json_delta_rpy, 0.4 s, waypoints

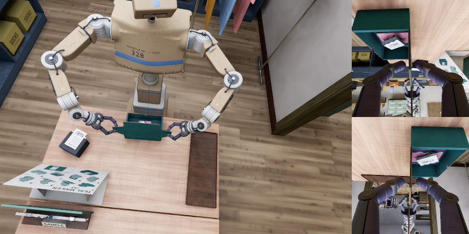R 464 -155 187, -2 71 -71, -100 -1 1, 19, tips 0 -18 146, 0 17 147. L 459 162 189, 0 -71 -71, 100 2 -2, 16, tips 0 17 145, 0 -15 146. Base. Camera 887 84 1303, -43 9 -90, -6 99 13

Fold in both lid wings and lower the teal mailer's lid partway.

{"right": {"rotation": {"roll": 0.0, "pitch": 0.0, "yaw": 0.5}, "thumb": {"thumb_x": 0.0, "thumb_y": 0.4, "thumb_z": -0.8}, "index": {"index_x": 0.0, "index_y": 0.3, "index_z": 0.1}}, "left": {"position": {"x": 0.4, "y": 1.0, "z": 0.3}, "rotation": {"roll": 0.3, "pitch": 0.0, "yaw": 0.1}, "grip": 0.15, "thumb": {"thumb_x": 0.0, "thumb_y": 0.6, "thumb_z": 1.6}, "index": {"index_x": 0.0, "index_y": -2.2, "index_z": 1.5}}, "base": {"forward": 0.0, "left": -0.3, "turn_left": 0.1}}
